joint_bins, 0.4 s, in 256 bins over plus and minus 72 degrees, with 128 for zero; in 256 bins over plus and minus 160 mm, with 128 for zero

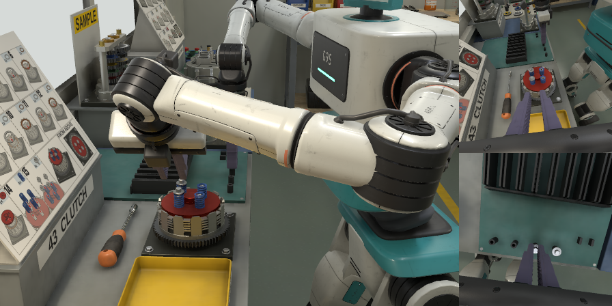R joints 116 63 -125 141 -92 74 -95, 291 -240 36, -1 0 -100, -20 -98 0, 9. L joints 93 57 -83 92 -47 80 -67, 451 157 196, -15 -69 -71, -98 20 0, 20. Torso joints 356. Base. Camera 484 970 549, -14 -92 -37, -99 15 0

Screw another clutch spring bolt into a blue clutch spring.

137 118 143 123 150 136 121 12 128 128 128 128 128 128 128 40 128 128 128 128
